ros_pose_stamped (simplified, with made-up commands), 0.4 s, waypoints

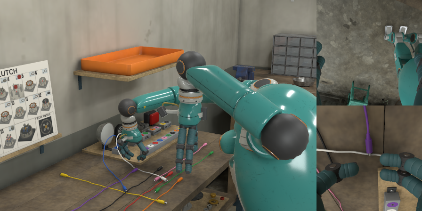R 565 -211 55, -6 -18 -98, 95 -30 0, 26, tips 0 -22 129, 12 21 130, -12 21 131. L 233 371 325, 0 0 -100, 0 -100 0, 126, tips 0 75 145, 12 -74 147, -12 -74 147. Base. Camera 41 1428 752, 24 -93 -26, -97 -25 0
right_pose: {position: {x: 0.5648, y: -0.2108, z: 0.0555}, orientation: {x: 0.802, y: 0.590, z: -0.079, w: 0.057}}
right_gripper: {position: 0.0261}
right_thumb: {thumb_x: 0.0000, thumb_y: -0.0221, thumb_z: 0.1295}
right_index: {index_x: 0.0115, index_y: 0.0212, index_z: 0.1303}
right_middle: {middle_x: -0.0115, middle_y: 0.0212, middle_z: 0.1305}
left_pose: {position: {x: 0.2326, y: 0.3705, z: 0.3251}, orientation: {x: 1.000, y: 0.000, z: 0.001, w: 0.000}}
left_gripper: {position: 0.1261}
left_thumb: {thumb_x: 0.0000, thumb_y: 0.0751, thumb_z: 0.1454}
left_index: {index_x: 0.0115, index_y: -0.0740, index_z: 0.1466}
left_middle: {middle_x: -0.0115, middle_y: -0.0740, middle_z: 0.1466}
base: {forward: 0.0000, left: 0.0000, turn_left: 0.000}

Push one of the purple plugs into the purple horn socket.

right_pose: {position: {x: 0.5698, y: -0.2005, z: 0.0172}, orientation: {x: 0.798, y: 0.595, z: -0.079, w: 0.057}}
right_thumb: {thumb_x: 0.0000, thumb_y: -0.0220, thumb_z: 0.1295}
right_index: {index_x: 0.0115, index_y: 0.0210, index_z: 0.1303}
right_middle: {middle_x: -0.0115, middle_y: 0.0218, middle_z: 0.1305}
left_pose: {position: {x: 0.2326, y: 0.3703, z: 0.3252}, orientation: {x: 1.000, y: 0.000, z: 0.000, w: 0.000}}
base: {forward: -0.0001, left: -0.0001, turn_left: 0.000}
